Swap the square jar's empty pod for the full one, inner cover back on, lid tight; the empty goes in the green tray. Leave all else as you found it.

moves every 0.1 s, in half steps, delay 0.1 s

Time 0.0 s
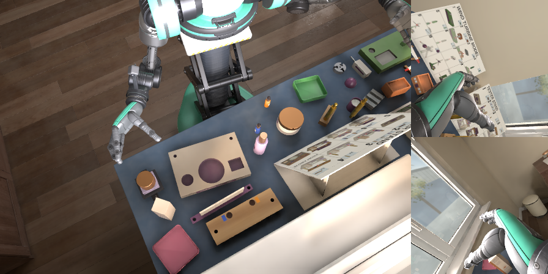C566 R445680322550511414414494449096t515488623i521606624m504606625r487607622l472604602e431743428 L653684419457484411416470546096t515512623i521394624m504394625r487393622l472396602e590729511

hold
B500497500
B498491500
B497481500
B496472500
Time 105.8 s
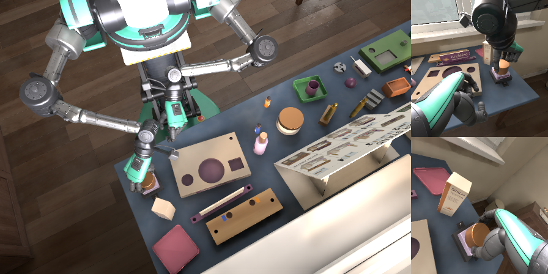C566 R438741316500600500447500415051t511514624i525579625m507581625r490543556l478542551e371677363 L452737357454585474451500587016t517475606i517432607m506456574r490460566l478461559e541706423

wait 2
Rt511526495m499486497
Rt506513499i499494499m499493499
Rt499500500i500501500m500500501
Rt500499500m500501500
Rt500499500i500502500m500502500
Rt501499500i500502500m500502499
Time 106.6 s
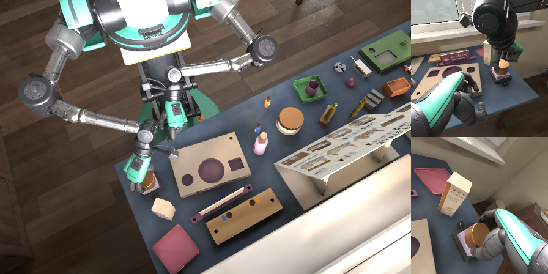C566 R438741316500600500448500415054t511512624i525580625m507582626r490543556l478542551e370677363 L452737357454585474451500587016t517475606i517432607m506456574r490460566l478461559e541706423

Rt501497500i500503500m500503500
Rt502492500i499507500m500507500r500499502l500499501
Rt502494500i499505500m499504500r500498506l501498505
Rt502497500m499501500r500499504l500499504
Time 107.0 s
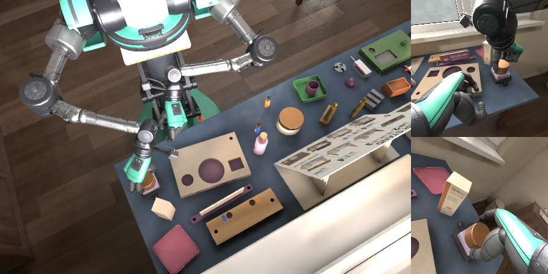C566 R438741316500600500447500415065t513507624i524586625m507588625r490542557l478541551e371677363 L451737357454585474451500587016t517475606i517432607m506456574r490460566l478461559e541706423

Rt502500500i500501500r500499507l500499503
R500488500t501498500i500503500m500502500l501498503
R499474502t501498500r500499505l501498503
R499458502r500500502
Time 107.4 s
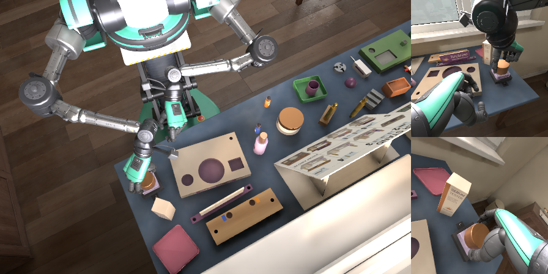C566 R438739316500600500447500415069t514505624i524589625m506589625r490541564l479539557e371677363 L451737357454585474451500587016t517475606i517432607m506456574r490460566l478461559e541706423

R500450500i500501500r500500501l500500501
R482454499492500500500l500501501
R452466499482500499500
R429476500474500497500l500501501e424486526
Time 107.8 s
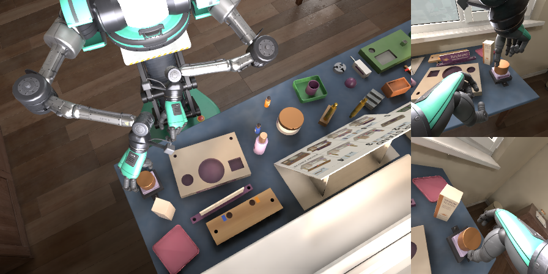C566 R436730316501600496447497415071t515504624i524590625m506590625r490540566l479539558e368674363 L452737357454585474451500587016t517475606i517432607m506456574r490460566l478461559e541706423

R419478500470500496500
R419478500468500495500
R421478498468500497500
R425480499470500497500
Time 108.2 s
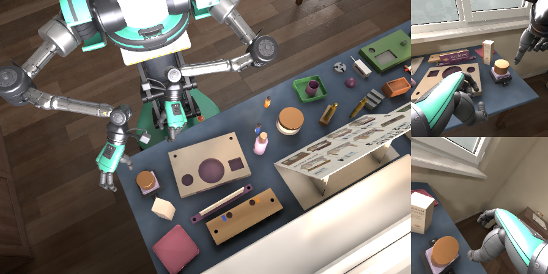C566 R421726315504597476447482417071t515503624i524590625m506590625r490540566l479539559e351672370 L451737357454585474451500587016t517475606i517432607m506456574r490460566l478461559e541706423

R430484498474500497500
R444486498478500498500
R461490499484502499500
R479494500490502499500
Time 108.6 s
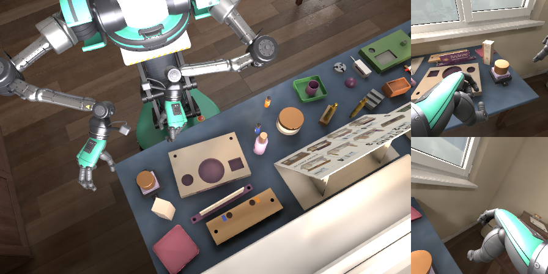C566 R407722314506590458446467422071t515503624i524590625m506590625r490540566l479539559e337674380 L451737357454585474451500587016t517475606i517432607m506456574r490460566l478461559e541706423

R492498500
hold
hold
hold
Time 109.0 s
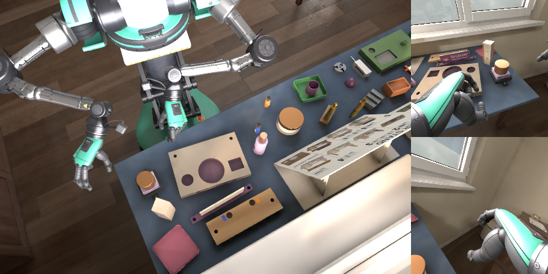C566 R404721314506588453446464424071t515503624i524590625m506590625r490540566l479539559e335675382 L452737357454585474451500587016t517475606i517432607m506456574r490460566l478461559e541706423

hold
hold
hold
hold
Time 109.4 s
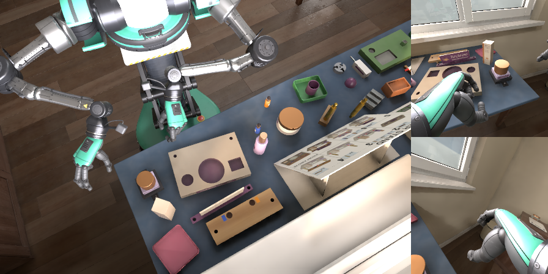C566 R404721314506588454446464424071t515503624i524590625m506590625r490540566l479539559e335675382 L451737357454585474451500587016t517475606i517432607m506456574r490460566l478461559e541706423

hold
hold
hold
hold
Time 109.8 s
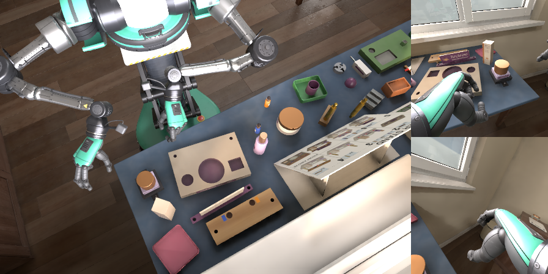C566 R404721314506588454446464424071t515503624i524590625m506590625r490540566l479539559e335675382 L451737357454585474451500587016t517475606i517432607m506456574r490460566l478461559e541706423

done
